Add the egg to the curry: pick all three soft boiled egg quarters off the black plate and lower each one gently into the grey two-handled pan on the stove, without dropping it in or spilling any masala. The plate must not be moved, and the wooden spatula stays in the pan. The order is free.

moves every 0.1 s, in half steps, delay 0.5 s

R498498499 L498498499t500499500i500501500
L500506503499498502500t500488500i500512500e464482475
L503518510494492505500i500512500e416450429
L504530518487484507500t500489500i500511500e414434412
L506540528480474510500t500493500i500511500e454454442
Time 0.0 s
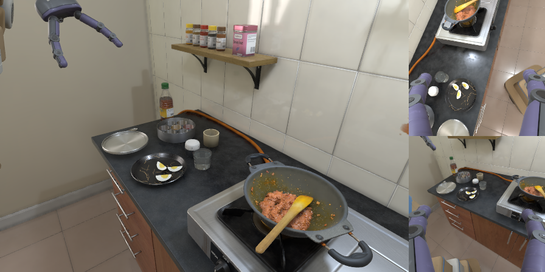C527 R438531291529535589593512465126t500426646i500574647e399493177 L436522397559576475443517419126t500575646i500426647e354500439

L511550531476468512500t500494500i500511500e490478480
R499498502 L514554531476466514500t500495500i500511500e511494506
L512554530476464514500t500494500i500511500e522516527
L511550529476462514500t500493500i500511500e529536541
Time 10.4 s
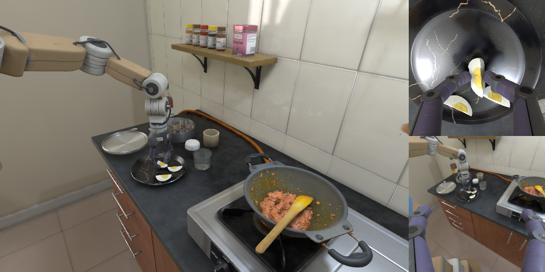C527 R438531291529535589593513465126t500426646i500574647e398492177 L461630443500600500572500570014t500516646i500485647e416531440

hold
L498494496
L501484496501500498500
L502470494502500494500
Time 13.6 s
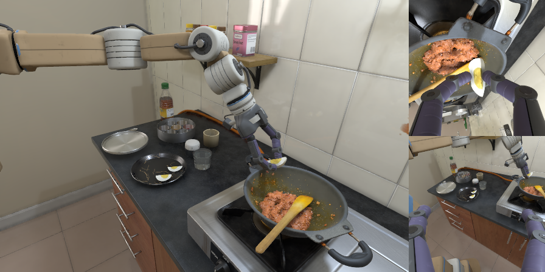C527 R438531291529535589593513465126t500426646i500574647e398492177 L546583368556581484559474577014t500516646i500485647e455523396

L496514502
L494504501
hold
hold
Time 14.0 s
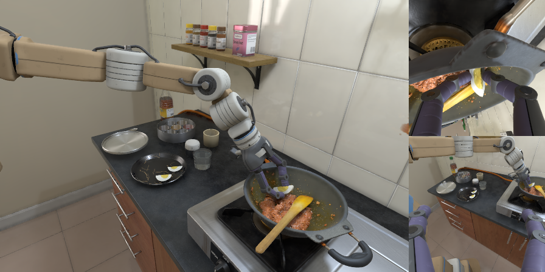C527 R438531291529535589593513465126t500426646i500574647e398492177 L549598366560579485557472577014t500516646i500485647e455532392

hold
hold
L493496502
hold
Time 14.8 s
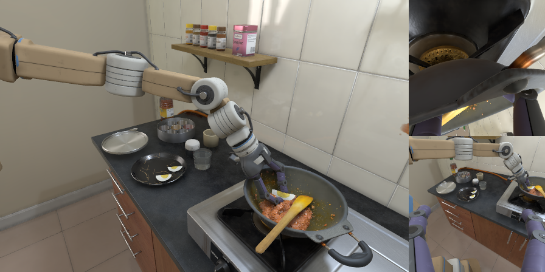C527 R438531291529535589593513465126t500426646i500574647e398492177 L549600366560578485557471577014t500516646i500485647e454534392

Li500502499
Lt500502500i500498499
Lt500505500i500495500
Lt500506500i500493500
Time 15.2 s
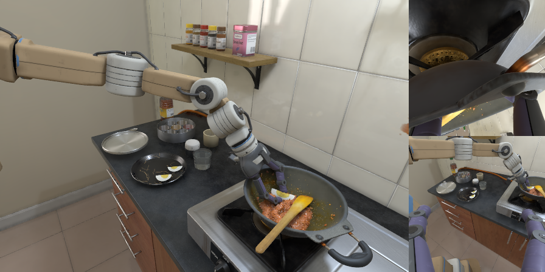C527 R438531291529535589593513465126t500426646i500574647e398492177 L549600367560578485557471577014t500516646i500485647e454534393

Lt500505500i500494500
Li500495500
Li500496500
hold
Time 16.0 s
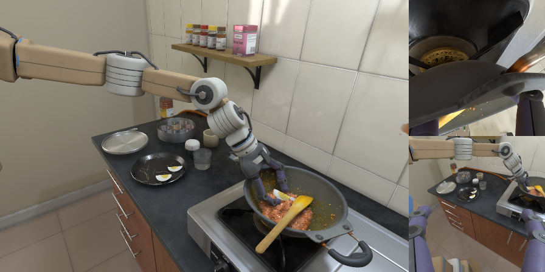C527 R438531291529535589593513465126t500426646i500574647e398492177 L549600367560578485557471577028t500523646i500478646e454534393

L494462501502500501500i500499501
L492434504500500503500i500501500
L487414507498498506500i500502500
L473408522495496509500
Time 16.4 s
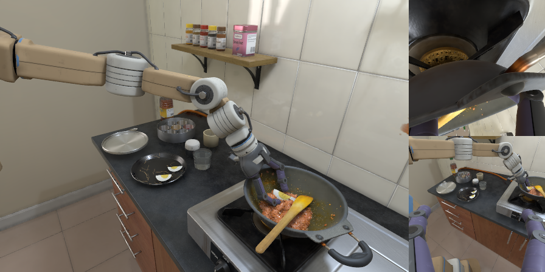C527 R438531291529535589593513465126t500426646i500574647e398492177 L549600367560578485557471577029t500523646i500477646e454534393

L458412538493492512500
L439434556489490514500
L426458569486490515500
L420480577486488512500
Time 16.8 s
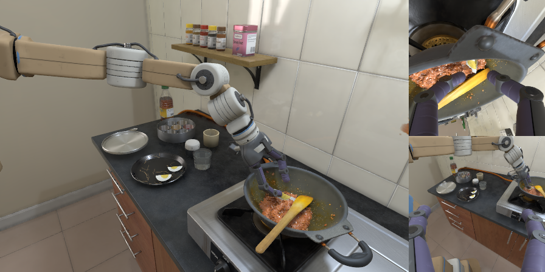C527 R438531291529535589593513465126t500426646i500574647e398492177 L548588368559580485557472577029t500523646i500477647e455527396

L419496574487486510500
L417510575491482508500
L419520571494480508500
L422530571495480506500e432512564
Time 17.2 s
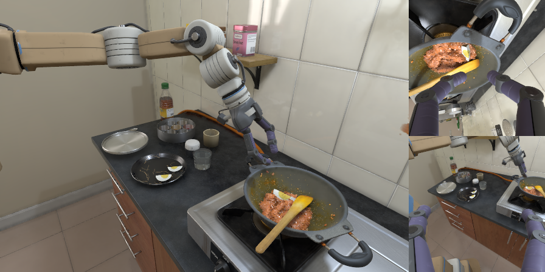C527 R438531291529534589593513465126t500426646i500574647e398493177 L537574379553583483554483583028t500523646i500478647e450521409

L423538569494480505500e428506560
L427546565494480505500
L428552563494478505500
L431554560495478504500
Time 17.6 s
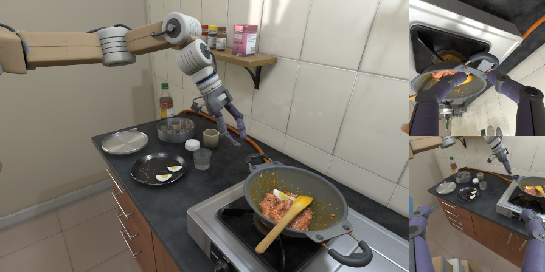C527 R438531291529535589593513465126t500426646i500574647e398493177 L521576395550585484543491590028t500523646i500478647e437524426

L432556561496480505500
L432558561498480509500
L435556558499480514500
L437554558500480526500
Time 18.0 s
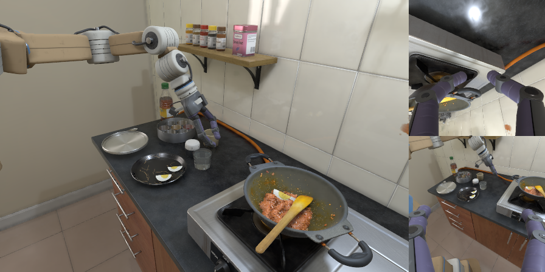C527 R438531292529535589593513465126t500426646i500574647e398492177 L505586409550586488529497596028t500523646i500478647e421525438

L440556557503480535500
L444560555502482542500
L449562549501486544500
L456568540502488540500
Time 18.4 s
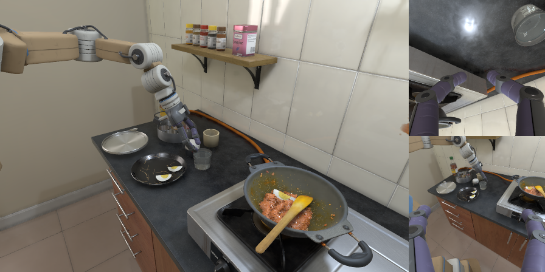C527 R438531292529535589593513465126t500426646i500574647e398493177 L491599423545589494514500599028t500523646i500478647e409524444

L465572531501490534500
L478558518502492524500
L488540509502496514500
L493520502
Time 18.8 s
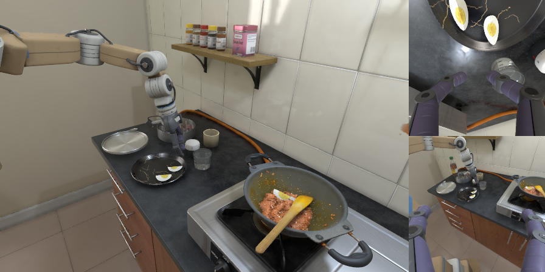C527 R438531291529535589593513465126t500426646i500574647e399493177 L479613435519598499501501600028t500523646i500478647e415528441

hold
hold
hold
hold
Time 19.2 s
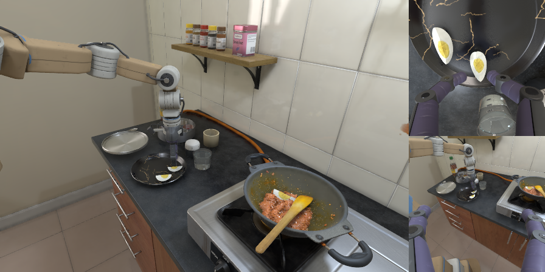C527 R438531291529535589593513465126t500426646i500574647e398492177 L474626440500600500495500600028t500523646i500478647e426535434

hold
L499496494
L501494496
hold
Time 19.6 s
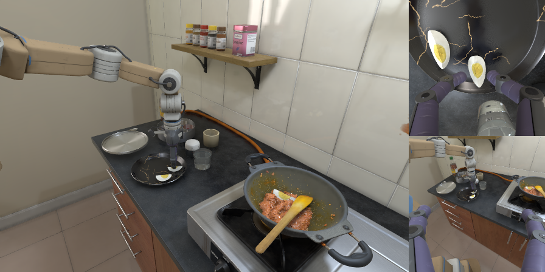C527 R438531291529535589593513465126t500426646i500574647e398492177 L474627441500600500495500600028t500523646i500478647e426536433

L497496498
hold
hold
L497498498500498500500t500501500i500499500
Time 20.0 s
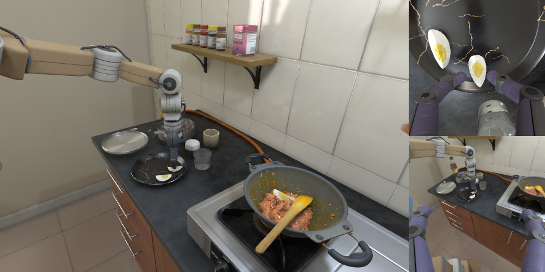C527 R438531291529535589593513465126t500426646i500574647e398492177 L475627440500600500495500600028t500523646i500478647e426536433

L496502499500494500500
L496506499500490500500t500501500
L496508499500488500500
L496508499500490500500
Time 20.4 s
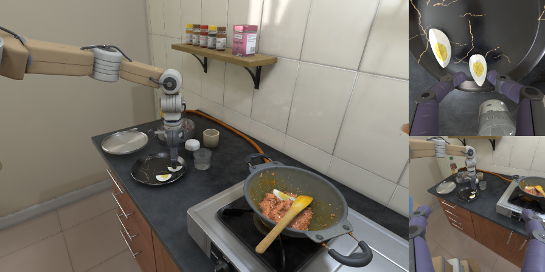C527 R438531292529535589593513465126t500426646i500574647e398492177 L475627440500600500495500600028t500523646i500478647e426536433

L496506499
L497506500
L498508499
L497508498
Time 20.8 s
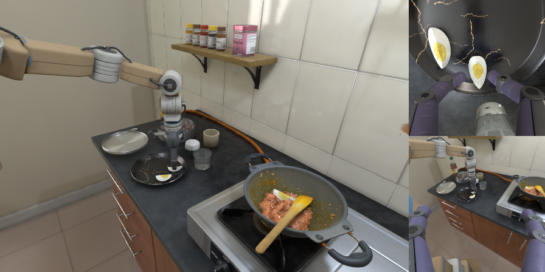C527 R438531291529535589593513465126t500426646i500574647e398492177 L474629440500600500489500599030t500524646i500477647e427537432

L497506498
L497506498
L498504499
L498504499
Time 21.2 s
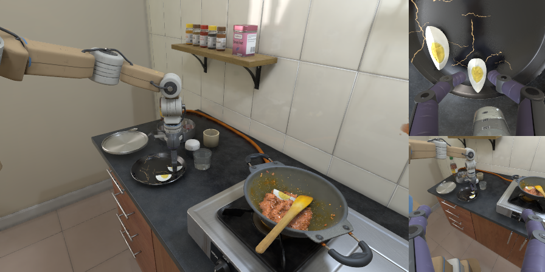C527 R438531291529535589593513465126t500426646i500574647e398492177 L474631441500600500487500599030t500524646i500477647e427538431

L497496498
Li500499500
hold
hold
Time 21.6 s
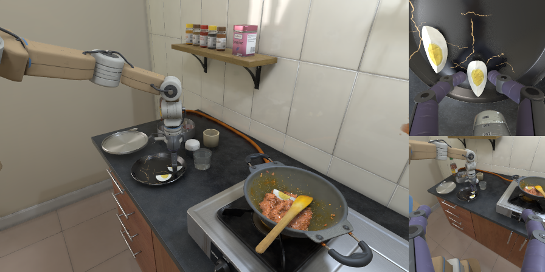C527 R438531291529535589593513465126t500426646i500574647e398492177 L474633441499600500487500599030t500524646i500477647e428539431

hold
hold
Lt500494500i500506500
Lt500488500i500512500
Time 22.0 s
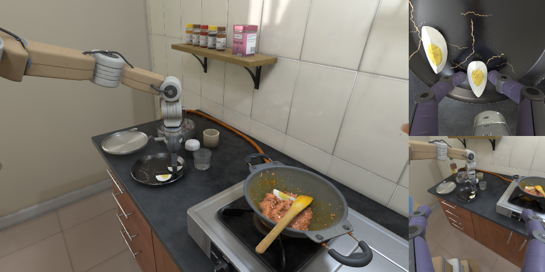C527 R438531292529535589593513465126t500426646i500574647e399492177 L474633441500600500487500599030t500524646i500477647e428539431

Li500512500
Lt500499499i500502499
Lt500498499i500503499
Lt500497499i500504499
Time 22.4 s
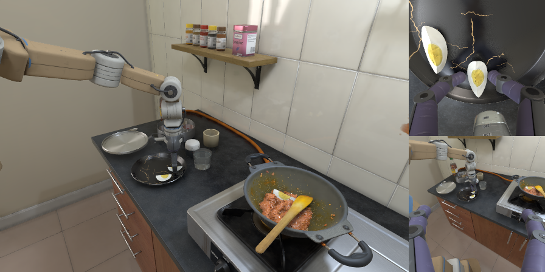C527 R438531291529535589593513465126t500426646i500574647e398492177 L474633440500600500487500599029t500523646i500477646e428539431

hold
hold
Li500503499
hold
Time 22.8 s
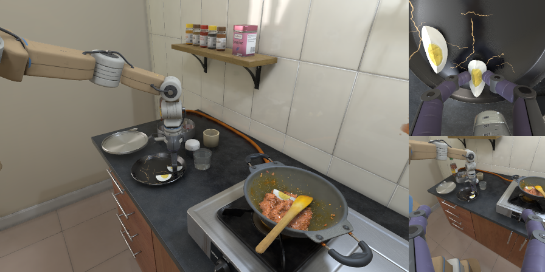C527 R438531291529535589593513465126t500426646i500574647e398492177 L474633440500600500487500599015t500516646i500484646e428539431

hold
hold
hold
hold
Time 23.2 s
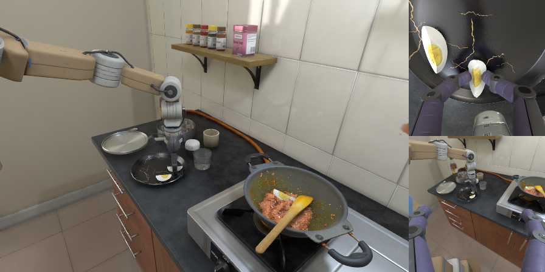C527 R438531291529535589593513465126t500426646i500574647e398492177 L474633440500600500487500599012t500514646i500485647e428539431

hold
L498494499
L498490499
L497486498
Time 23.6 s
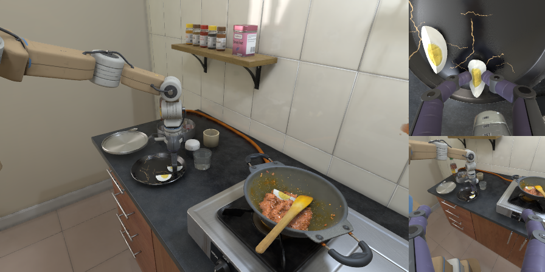C527 R438531291529535589593513465126t500426646i500574647e398492177 L474633440500600500487500599012t500514646i500486647e428539431

L496480499
L496476499
L497472498
L497474498
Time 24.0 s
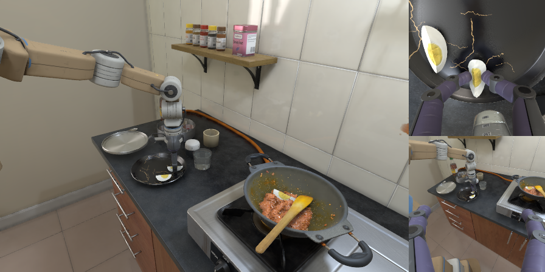C527 R438531291529535589593513465126t500426646i500574647e398492177 L474633441500600500487500599012t500514646i500486647e428539431

L497484498
L497492498
hold
hold
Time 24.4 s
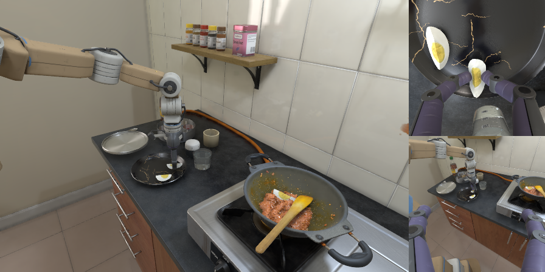C527 R438531292529535589593513465126t500426646i500574647e398492177 L474629441500600500487500599011t500514646i500486647e426536433

L500484497501500496500
L501470493501500493500
L505452486500500487500
L512440479500502480500
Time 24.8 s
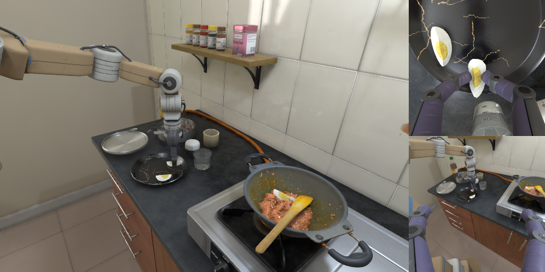C527 R438531291529535589593513465126t500426646i500574647e398492177 L474627440500600500487500599011t500514646i500486647e426536433

L523428464501504470500
L532426452497506462500
L543428442493508457500
L548434436493510457500
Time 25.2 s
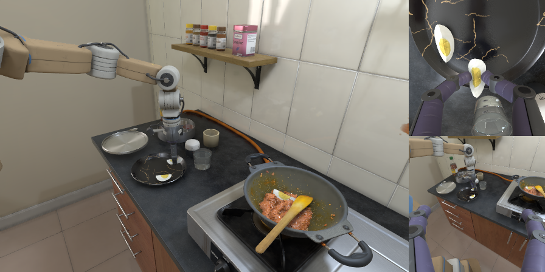C527 R438531292529535589593513465126t500426646i500574647e398493177 L475622439505600500487500599011t500514646i500486647e422533436

L553436432493512464500
L554438431492512471500
L558438431494512482500
L558438431495510494500
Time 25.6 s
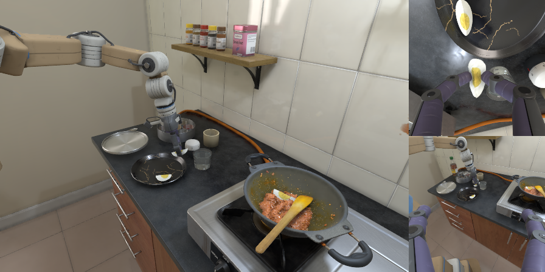C527 R438531291529535589593513465126t500426646i500574647e398493177 L483607430530595498491505600011t500514646i500486647e411526443

L560436430497512498500
L560438430498512499500
L560444430498512499500
L559450427500510497500e576486448
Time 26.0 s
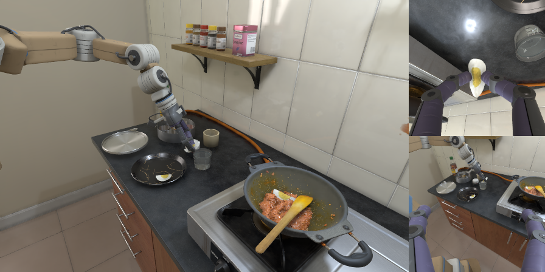C527 R438531292529535589593513465126t500426646i500574647e399493177 L495594416549587491501510599011t500514646i500486647e411525443

L563456422500510497500e575474442
L566464422500510497500e572468437
L569474422500510497500e568476429
L569482422499510494500
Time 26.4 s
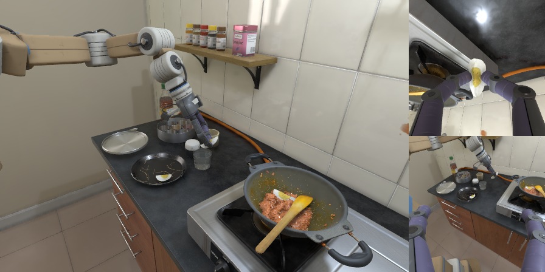C527 R438531291529535589593513465126t500426646i500574647e399492177 L508582401549586485510512599011t500514646i500486647e426527435

L568494419503508492500
L565508419509506492500
L563528422517502488500
L556552427525498484500
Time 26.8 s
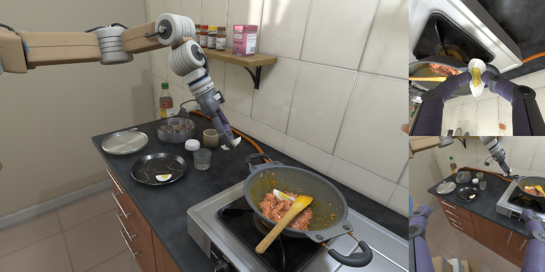C527 R438531291529535589593513465126t500426646i500574647e398492177 L523575385548585480517513598011t500514646i500486647e441521422

L539572447528496484500
L521584466525494487500
L507582485520494490500
L498570496515496491500
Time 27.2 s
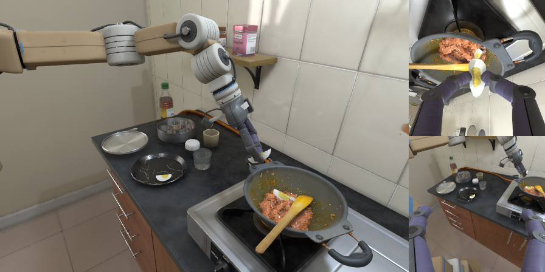C527 R438531291529535589593513465126t500426646i500574647e398492177 L538577368552584483523506597011t500514646i500486647e453520403

L494548501508498493500
L494530501504498498500
L496514502
hold
